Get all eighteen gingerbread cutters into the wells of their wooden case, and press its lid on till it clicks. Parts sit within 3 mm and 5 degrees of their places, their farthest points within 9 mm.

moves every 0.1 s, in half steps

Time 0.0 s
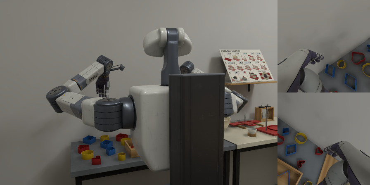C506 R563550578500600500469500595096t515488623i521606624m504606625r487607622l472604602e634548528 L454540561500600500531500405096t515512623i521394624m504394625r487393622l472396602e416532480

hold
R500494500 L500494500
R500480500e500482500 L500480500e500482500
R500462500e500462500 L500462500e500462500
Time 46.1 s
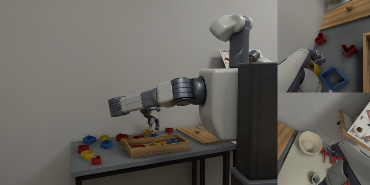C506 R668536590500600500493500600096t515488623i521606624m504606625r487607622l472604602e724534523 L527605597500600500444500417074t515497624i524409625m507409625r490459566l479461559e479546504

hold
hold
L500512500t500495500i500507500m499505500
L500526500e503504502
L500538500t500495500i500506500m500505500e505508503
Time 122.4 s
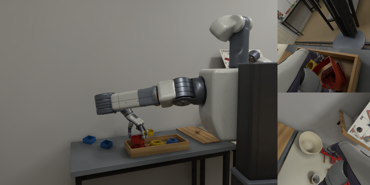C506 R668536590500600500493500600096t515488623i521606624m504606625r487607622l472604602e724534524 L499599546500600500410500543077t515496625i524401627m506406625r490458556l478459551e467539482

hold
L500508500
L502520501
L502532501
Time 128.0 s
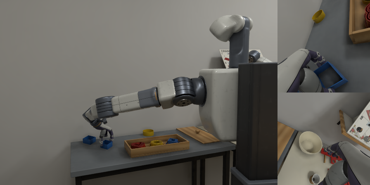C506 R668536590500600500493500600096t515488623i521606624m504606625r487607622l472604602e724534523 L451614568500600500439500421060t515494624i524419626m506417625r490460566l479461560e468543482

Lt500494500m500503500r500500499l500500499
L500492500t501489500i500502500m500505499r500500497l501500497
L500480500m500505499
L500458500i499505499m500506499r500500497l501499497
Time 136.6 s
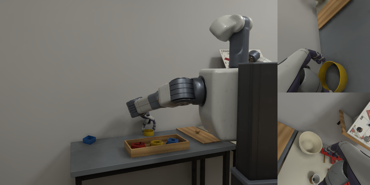C506 R668536590500600500493500600096t515488623i521606624m504606625r487607622l472604602e724534523 L519612625489598517416500445081t515500625i524405626m507403625r490460566l479461559e501551526

L498522499i500504500m500505500
L500512500t500496500i500501500m500505500
Lt500501500i500498500m500505500
Lt500499500i499500500m499500500
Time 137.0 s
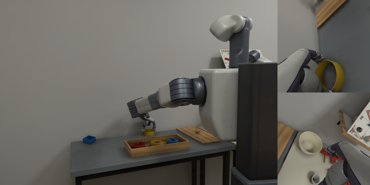C506 R668536590500600500493500600096t515488623i521606624m504606625r487607622l472604602e724534524 L519614625489598518416500445079t515500624i524405626m507407625r490460566l479461559e502552526

Lt500495500i500503500m500502500r500500499
L500502500t500489501i500506501m500503500r500500497l500500498
Lm500504500
Lm500505500r500500497l501500497
L500494500i499505500r500500497
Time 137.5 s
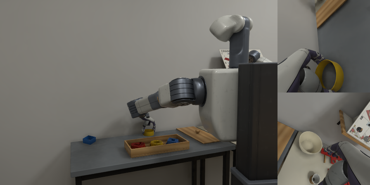C506 R668536590500600500493500600096t515488623i521606624m504606625r487607622l472604602e724534524 L519614625489598518416500445076t515498625i524407626m506407625r490460563l479461557e502552526

L500482500r500500497l501499497
L500460500t501491500r500500497
L499438497
L503428482r500500497l500500498
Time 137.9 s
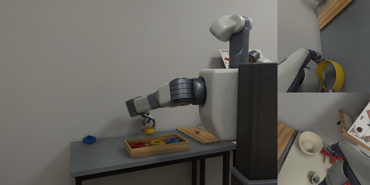C506 R668536590500600500493500600096t515488623i521606624m504606625r487607622l472604602e724534524 L519607625489598517416500445076t515498625i523407626m506407625r491460560l479460554e499549525

L506430456
L512446423
L513468397r499499498l500499499e414478414
L517488380e419482405
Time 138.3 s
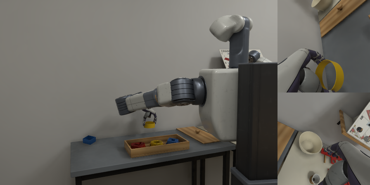C506 R668536590500600500493500600096t515488623i521606624m504606625r487607622l472604602e724534523 L521596612488598518417500445076t515498624i523407626m506407625r490460558l479460552e485545513

L518498372
L521502371r500498499l500499499
L519504374
L520508373
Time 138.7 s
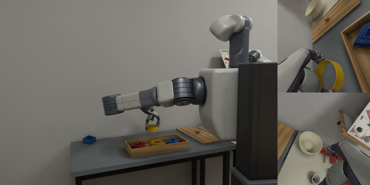C506 R668536590500600500493500600096t515488623i521606624m504606625r487607622l472604602e724534523 L524596586488598518417500445076t515498624i523407626m506407625r490458556l478458551e472542494

L519510374
L519512377
L517512388
L513510411
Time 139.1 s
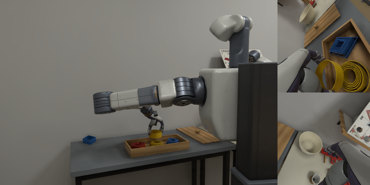C506 R668536590500600500493500600096t515488623i521606624m504606625r487607622l472604602e724534523 L528598562488598518417500445076t515498624i523407626m506407625r490457556l478458551e466536476

L507508444
L504506473
hold
hold
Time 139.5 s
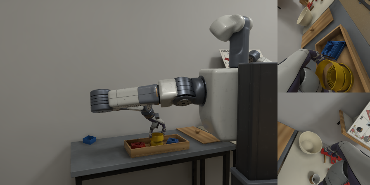C506 R668536590500600500493500600096t515488623i521606624m504606625r487607622l472604602e724534523 L529599554489598518416500445076t515498624i523407626m506407625r490457556l478458551e464534471

hold
hold
L499508502
L499520502
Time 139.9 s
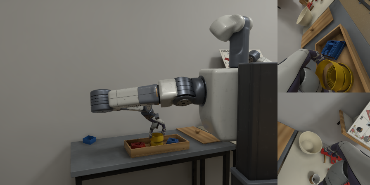C506 R668536590500600500493500600096t515488623i521606624m504606625r487607622l472604602e724534523 L529600554489598518416500445076t515498624i523407626m506407625r490457556l478458551e465534471

L499532502
L500536500
L500536500
L500532500t499491500
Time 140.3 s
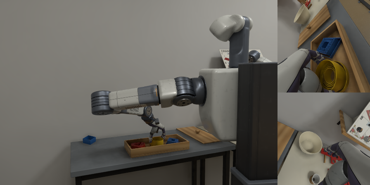C506 R668536590500600500493500600096t515488623i521606624m504606625r487607622l472604602e724534523 L529607554489598517416500445076t515498624i523407626m506407625r490457556l478458551e465536472

L502526501
L500520500
L500514500
L500508500
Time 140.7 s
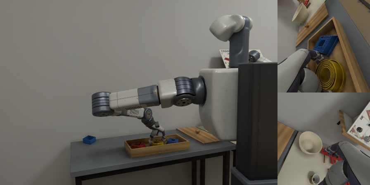C506 R668536590500600500493500600096t515488623i521606624m504606625r487607622l472604602e724534523 L529611554489598517416500445076t514498624i523407626m506407625r490457556l478458551e465538473

hold
hold
L500500500
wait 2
Lt501495500i500502500m500502500
L500502500t501500500i500501500m500501500
Lt500502500i500498500m500498500
L500500500t499504500i500496500m500496500
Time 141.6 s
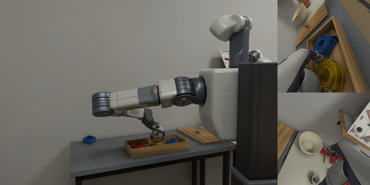C506 R668536590500600500493500600096t515488623i521606624m504606625r487607622l472604602e724534523 L529611554489598518416500445079t515500624i524406625m506406625r490457556l478458551e465538473

L500498500t500507500i500494500m500493500r500501502l500501501
L500494500m500495500r500503503l501503503
L499486502497500498500t501503500i500498500m500498500r500502506l500502505
L499474502r500501504l500501503
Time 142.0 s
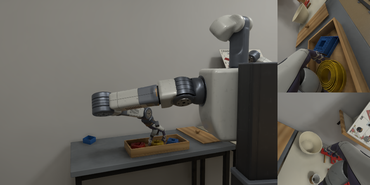C506 R668536590500600500493500600096t515488623i521606624m504606625r487607622l472604602e724534523 L529609554490598516416500445091t515507624i524401625m506401625r490460561l478461555e465538473

L496458502494498498500r500500503l500500502
L492448502493494495500t500499501r500500502l501500502
L468452512492482494500r500500502
L439466521492466494500t500499500r500500502
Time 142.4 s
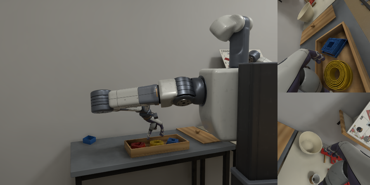C506 R668536590500600500493500600096t515488623i521606624m504606625r487607622l472604602e724534523 L525600555491599511421500438090t515506625i524401625m506401625r490460563l479461557e465535471

L404482533491446492500r500500502l500500502
L384494541492434490500r500500502
L370498544492428490500l500500502
L367498544494426488500
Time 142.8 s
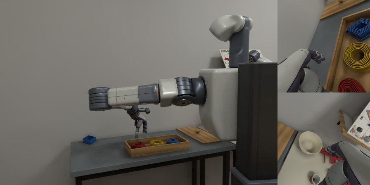C506 R668536590500600500493500600096t515488623i521606624m504606625r487607622l472604602e724534523 L502599563495600502456500410089t515505624i524401625m506401625r490460566l479461559e464531467

L366500543495424487500
L367502544497424486500
L370502544499424487500e500500514
L369502541501426488500
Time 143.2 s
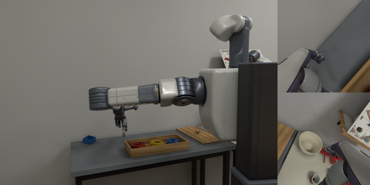C506 R668536590500600500493500600096t515488623i521606624m504606625r487607622l472604602e724534523 L476599572505600500508500400089t515505624i524401625m506401625r490460566l479461560e464531467

L367498542502424489500
L369502541504426488500
L368504543505424489500
L371508542506426492500
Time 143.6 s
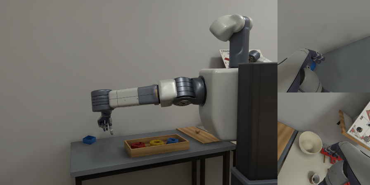C506 R668536590500600500493500600096t515488623i521606624m504606625r487607622l472604602e724534523 L450599580513599507556499417089t515505624i524401625m506401625r490460566l479461560e465534474

L371514542506424495500
L372518541507426497500
L381522539506430499500
L395522537504438501500
